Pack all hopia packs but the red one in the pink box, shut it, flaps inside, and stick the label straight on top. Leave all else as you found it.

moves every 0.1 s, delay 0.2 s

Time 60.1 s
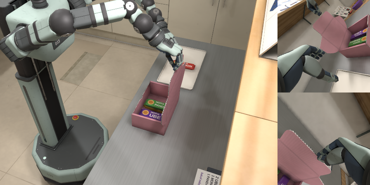C543 R532661460516598494591483463000t512533604i518540605m503541605r490543602e433614460 L533695530519591462460542581073t512504605i518417605m503418605r489417602e476639622

R490502503
R485502505
R481504506
R479508507t501503499
R480514507
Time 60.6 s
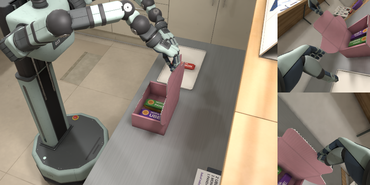C543 R529662461517598493591482463000t512533604i518540605m503540605r490543602e431613457 L533695530519591462460542581073t512504605i518417605m503418605r489417602e476639622

R481519506i501501500
R483525505t501504499e499508488
R486531504
R492535502i501504501
R496525501
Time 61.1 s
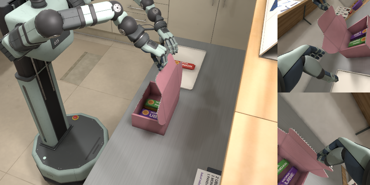C543 R517668466517598493591481463000t511532604i518538604m503539604r490542602e427613449 L532695530519591462460542581073t512504605i518417605m503418605r489417602e476639622

R495521501t500503499i500502500
R497520500
R503520497
R508521495
R511518495
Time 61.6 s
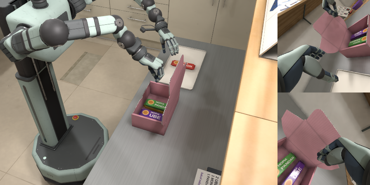C543 R516681466516598493591482463000t511533604i518540605m503540604r490542602e428616447 L533695530519591462460542581073t512504605i518417605m503418605r489417602e476639623

R510514495
R505507497
Rt501503499
R498499500
hold
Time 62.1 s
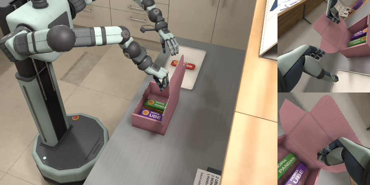C543 R521690464516598493591483463000t511533604i518540605m503540605r490542602e432622448 L533695530519591462460542581073t512504605i518417605m503418605r489417602e476639622

hold
hold
hold
hold
hold
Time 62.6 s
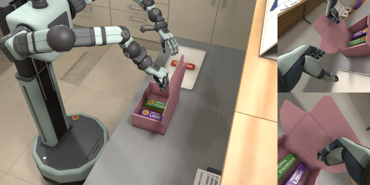C543 R521690464516598494591483463000t511533604i518540605m503540605r490542602e432622448 L533695530519591462460542581073t512504605i518417605m503418605r489417602e476639622

R494495501t500499500i501506501m500504501r499504501 L501498496499498499500t500504500i500496500m500496500r500496500
R488490503t500481503i501523504m499519504r499518504 L505497492497497498500t500507499i500494499m500493500r500492500
R482485500500499499500t500465502i503541502m500540503r499537502 L508495488495495497500i500495499r500494500
R477481494499497497500t501461499i501545498m501541500r500538500 L510494486495494496500r500496500
R476479479498493494500t501471496i499531496r501527497e471493467 L511494484494493495500
R476479465498491491500i498515496m501515497r501513497e460500455 L513494482493492495500
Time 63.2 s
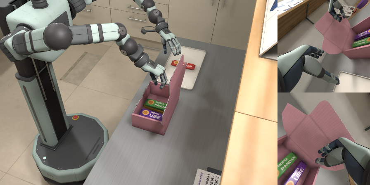C543 R517686465517598493591482464028t511517607i519558609m502559609r488560606e429619446 L536694527523588459457547577080t512510603i518412605m503412606r489411602e477640621

R479484458498490489500r501508498 L514493480493492495500
R485490458497489488500 L515493480493492495500
R495500461498490486500r500503499 L515493481493492495500
R504509461499491485500t501501500i499499500 L515494482493492495500
R509515461498492485500 L516495483494493496500
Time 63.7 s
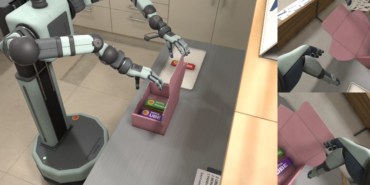C543 R507677448535594493591465481080t512489603i518590604m504589606r489589603e407619425 L544691516537580453452559564080t512511603i518411604m503411605r489409603e482642613

R510516460498492484500 L517496483495494496500
R510515462499492483500 L517497484497496497500
R512514464499492484500i500501500 L517498485498498499500e508509476
R519509474498494489500 L516498485e506509479
R527505486499496494500 L514499487e505505479
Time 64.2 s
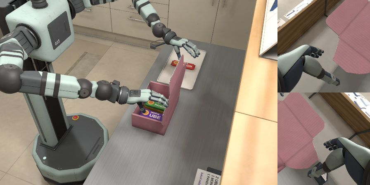C543 R512684426561579499579439496080t513490603i518589604m504589606r489590602e397637414 L554689506548573451449569552080t512511603i518411604m503411605r489409603e487646601

R531501496500499497500 L511499489
R529500502 L507500491
R519497506500500499500 L502499492
R508498507 L498498494
R502499505
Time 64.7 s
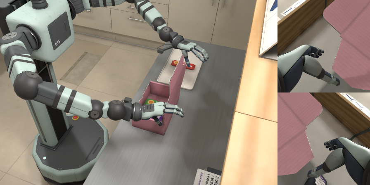C543 R528687419569572502572431501080t513490603i518590604m504589606r489590602e411646419 L562689498548572450449569551080t512511603i518411604m503411605r489409603e489648590

hold
R499499501
hold
hold
hold
R498498501
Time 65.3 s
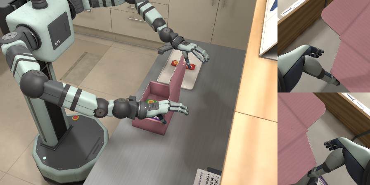C543 R530687420569572502572431501080t513490603i518590604m504589606r489590602e412646419 L562688497548572450449569551080t512511603i518411604m503411605r489409603e489648590

R498498502 L499499501
hold
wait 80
R498496499t500508502i500497501m500498500r500497500
R496492496t500511502i500495502m500495500r500495500
R494487493r500495500
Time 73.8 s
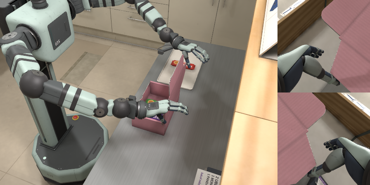C543 R529687420569572502572431501080t513490603i518589604m504589606r489590602e412646419 L562688497548572450449569551080t512511603i518411604m503411605r489409603e489648590

R493483492i500495500m500496499r500495500
R492478493500501502500t499504500i500497500m500496500r500495500
R493476497500502504500m500495500r500495500e493487498
R494475503500503506500t500503499m500495500r500495500
R494474507501504508500t500503500i500503498m500495500r500495500
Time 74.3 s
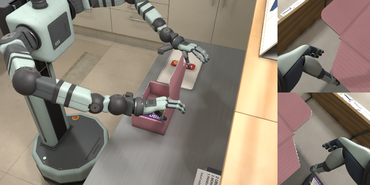C543 R526678416568573501573432501067t513502605i517580607m504583605r489582602e408641418 L562688497548572450449569551080t512511603i518411604m503411605r489409603e489648590

R494472512501505509500t500504500i500504498m500495500r500495500
R494472515500506511500t500505500i500508498m500495500r500495500
R494473516500506512500m500495500r500495500
R496474517501506511500t500504500m500495500r500495500
R498479519501506510500t500504500m500495500r500495500
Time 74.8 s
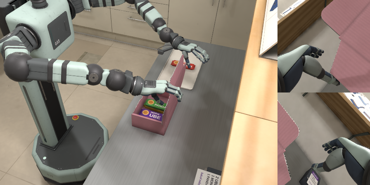C543 R523664421554584496584446493059t513507605i517582606m504575605r489574602e405628420 L562688497548572450449569551080t512511603i518411604m503411605r489409603e489648590

R501485522501506510500t500504500m500495500r500495500
R503491524501506509500t500504500m500495500r500495500
R505496527502506508500t500503500m499495500r500495500
R507498528502506507500t500503500m499495500r500495500
R507498528501506507500t500503500m500495500r500495500
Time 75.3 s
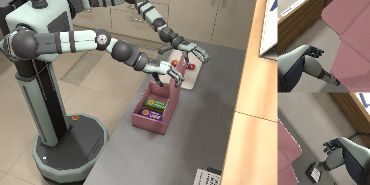C543 R523657432537593493591462481052t513512605i517587605m504567605r489567602e411615430 L562688497548572450449569551080t512511603i518411604m503411605r489409603e489648590

R506499528501506507500t500503500m500495500r500495500 L499499501
R506499529502506507500t500503500m500495500r500495500
R506500528502506507500t500503500m500495500r500495500
R506500525501505506500t500503500m500495500r500495500
R505501522501504504500t500503500m500495500r500495500
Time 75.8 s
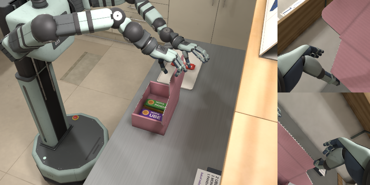C543 R528656448524597493592475469044t513516605i517587605m503560605r490559602e423611446 L562688497548572450449569551080t512511603i518411604m503411605r489409603e489648590

R504503519501503503500t500503500m500495500r500495500
R504504516501502502500t500503500m500495500r500495500
R503505512t500504500m500495500r500495500
R501504507t500504500m500495500r500495500
R500502504500500500500t500504500m500495500r500495500
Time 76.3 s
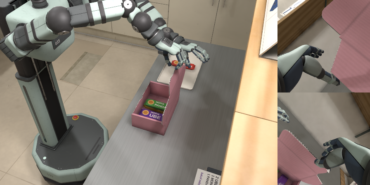C543 R531658459516598494591482463036t513521605i517587605m503552605r490552602e432611459 L562688497548572450449569551080t512511603i518411604m503411605r489409603e489648590

Rt500504500m500495500r500495500
R498500500t500504500m500494500r500495500
Rt500504500m500495500r500496500
Rt500504500
Rt500504500
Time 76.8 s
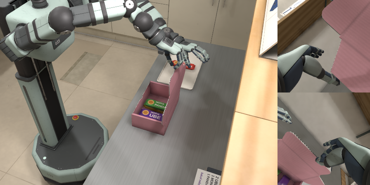C543 R532659461516598494591483463026t513526605i517587605m503544606r489544602e433612461 L562688497548572450449569551080t512511603i518411604m503411605r489409603e489648590

Rt500504500
R497499499t500504500
R497500498t500505500
Rt499505500
Rt500502499r500506500
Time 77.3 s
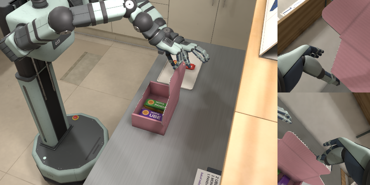C543 R532659461516598494591483463020t513532605i517587605m503542606r489542602e433612461 L562688497548572450449569551080t512511603i518411604m503411605r489409603e489648590

Rt501508496i500494501m500497498r500515500
Rt500502500i500499500m500499500r500505500
Ri500497500r500495500
Ri500497499r500494500
Rr500494499
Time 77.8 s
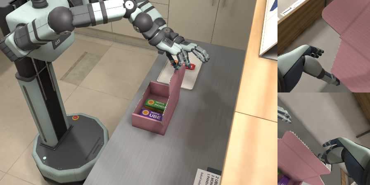C543 R532660460516598494591483463012t513538604i517584606m503542605r489551603e433612461 L562688497548572450449569551080t512511603i518411604m503411605r489409603e489648590

Ri500496500r500496500
Ri500494500m500500499
Rr500498500
Ri501495500
Ri501495500
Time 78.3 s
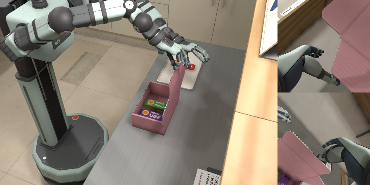C543 R532660460516598494591483463009t513537605i517576605m503542605r489542603e433612461 L562688497548572450449569551080t512511603i518411604m503411605r489409603e489648590

Ri500495500
Ri500495500
Ri500495500
Ri500495500
Rt500498499i500494500m500506500r500506500
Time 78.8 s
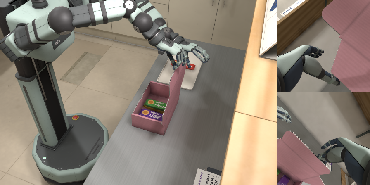C543 R532660460516598494591483463006t513537605i518569605m503542605r489542602e433612461 L562688497548572450449569551080t512511603i518411604m503411605r489409603e489648590

Ri501494501
Ri501494501
Ri501494501
Rt500499500i500494500
Ri499494500
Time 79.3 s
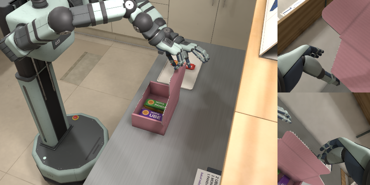C543 R532660460516598494591483463006t513536604i519560606m503548605r489548602e433612461 L562688497548572450449569551080t512511603i518411604m503411605r489409603e489648590

Ri499493500
Ri499493499
Ri500493499
hold
hold
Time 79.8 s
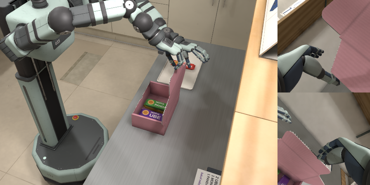C543 R532660460516598494591483463002t513535604i518550606m503548605r489548602e433612461 L562688497548572450449569551080t512511603i518411604m503411605r489409603e489648590

R498502499
R497505499
R497506499
R498504500
R497503500
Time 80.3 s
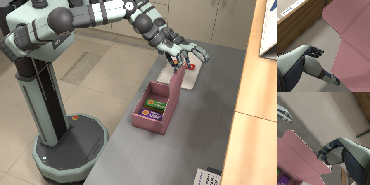C543 R531661460516598494591483463000t513535604i518547605m503548605r489548602e433612460 L562688497548572450449569551080t512511603i518411604m503411605r489409603e489648590

R495502501e502505497
R491502502
R488502503
R491501502
Ri499499500
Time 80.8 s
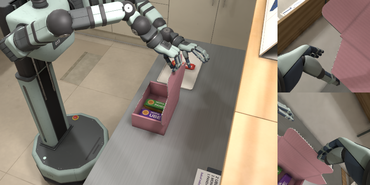C543 R529663461516598494591482463000t513535604i518547605m503548605r489548602e431612457 L562688497548572450449569551080t512511603i518411604m503411605r489409603e489648590

R498500500
Ri499498499
R497500500
R494502501
R490505503t499500500i501499499
R487507504i501499500
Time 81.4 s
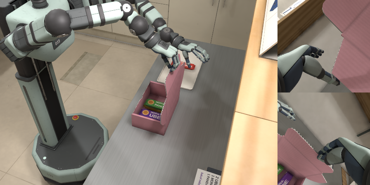C543 R528663462516598494591482463000t513534604i517546605m503548605r489548602e431612457 L562688497548572450449569551080t512511603i518411604m503411605r489409603e489648590

R486509504t499501500i502499500
R485510504t500503500
R485511505t500504500i500498500
R486512505
R487515504
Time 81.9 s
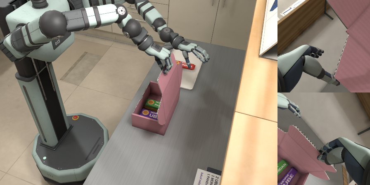C543 R521668464517598493591482463001t512534604i519547605m503548605r489548602e428611452 L562688497548572450449569551080t512511603i518411604m503411605r489409603e489648590

R490517503
R492519502t500500499i499498499
R495521501t500501497i498497498m501498500
R498522500t500498497i497497498r501500500
R501521499t500500497i498495498m501496500
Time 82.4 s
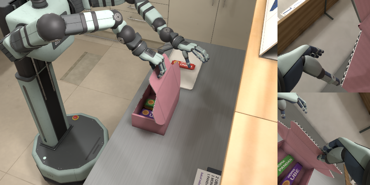C543 R516676466517598493591482463002t512534605i518548606m503549605r489548602e427612449 L562688497548572450449569551080t512511603i518411604m503411605r489409603e489648590

R503521498t500502498m500496499
R505520496t501505500i501495499
R507520495
R509517495
R508514496e509515501
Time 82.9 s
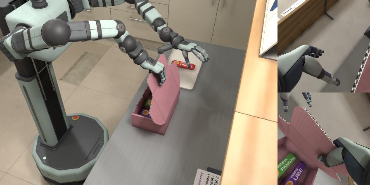C543 R518686465517598493591482463001t512533603i516546605m504547605r490548602e430617448 L562688498548572450449569551080t512511603i518411604m503411605r489409603e489648590

R504515497
hold
L502502498500500500500
hold
hold
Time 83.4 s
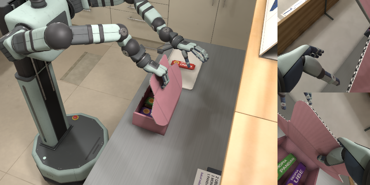C543 R521688464518598493591481464000t512533604i517546605m504546605r490548602e432621449 L561688498548572450449569551080t512511603i518411604m503411605r489409603e489648589

hold
hold
hold
hold
R500505499
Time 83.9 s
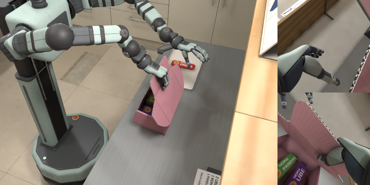C543 R521689464518598493591481464001t512533604i517546605m504546605r490548602e432621449 L562688497548572450449569551080t512511603i518411604m503411605r489409603e489648590

R500503499
R499501499500500501500
R498500500
R498499500
R499499500500500500500
R499499500
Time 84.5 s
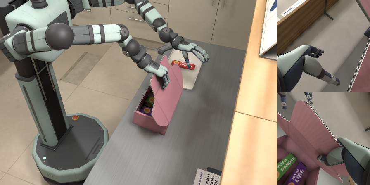C543 R521688464518598493591481464001t512533604i517546605m504546605r490548602e432620449 L562688497548572450449569551080t512511603i518411604m503411605r489409603e489648590

R499499500i501502501m499503500r499500500
R500498500500500500500i502503501m499505500
R503496499499500497500i503504501m499506500
R506495497498500494500i502502500m500502500
R509495496497500492500i500499499m500499500
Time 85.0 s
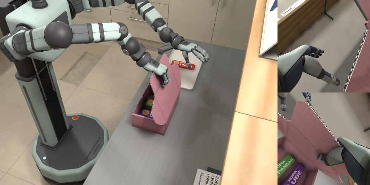C543 R521686464518598493591481464002t512534604i518548606m503549605r489548602e431619449 L562688497548572450449569551080t512511603i518411604m503411605r489409603e489648590

R512495495496500490500i498498499m501497500
R513495494496500488500
R513496494495500487500
R510498494495501488500i500499500m500499500
R508499496496500489500
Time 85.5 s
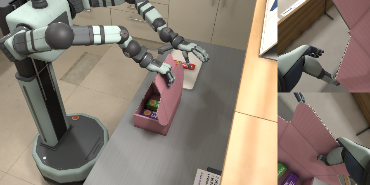C543 R528683462535593486586462466003t512533604i518548605m504549605r489548602e432621448 L562688497548572450449569551080t512511603i518411604m503411605r489409603e489648590

R504499498498500493500
R500499499
hold
hold
R497496501500499501500 L501499501
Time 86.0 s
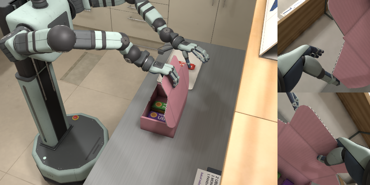C543 R532683460546587482581451468002t513533604i518547605m503548605r489548602e432622448 L562688497548572450449569551080t512511603i518411604m503411605r489409603e489648590

R495491501501499503500 L504499502
R494485501502500504500 L505499502
R494481502502500505500i499499500 L505499501
R496478501502500505500i499498500 L505499501
R499476500502500505500t501504499i499497500 L505499502
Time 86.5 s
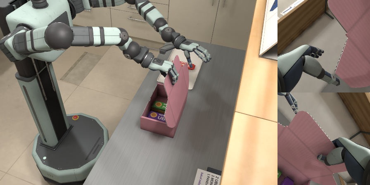C543 R530679461542590484583455468001t513534603i518548605m503548605r489548602e431620448 L564688498548572450449569551080t512511603i518411604m503411605r489409603e489648589

R505479497501500504500i499496499 L505499502
R512483495 L504500501
R517488493500500501500i501497499 L502500501
R520493492
R521496491
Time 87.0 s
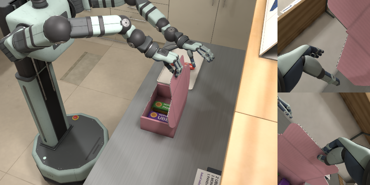C543 R534668460535593486586462467001t513534604i517547606m503548605r489548602e430615452 L568688499548572450449569551080t512511603i518411604m503411605r489409603e489649587

R521497491 L498498500
R519498492
R517500492
R512500494
R506500497
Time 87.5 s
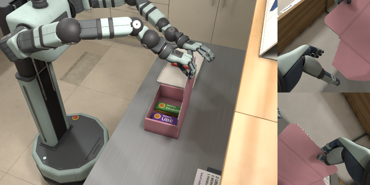C543 R546668455534593486587463467001t513534604i518546606m503548605r489549602e437622459 L568688499548572450449569551080t512511603i518411604m503411605r489409603e489649587

hold
R499500499
R498500499
hold
hold
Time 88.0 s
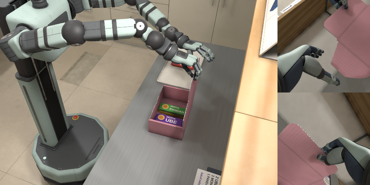C543 R549668454535593486587463467001t513534604i518546606m503548605r489549603e441626463 L568688499548572450449569551080t512511603i518411604m503411605r489409603e489649587

hold
L498499499
R498501499 L498499498
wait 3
R496499500501498502500
R493499501502497505500
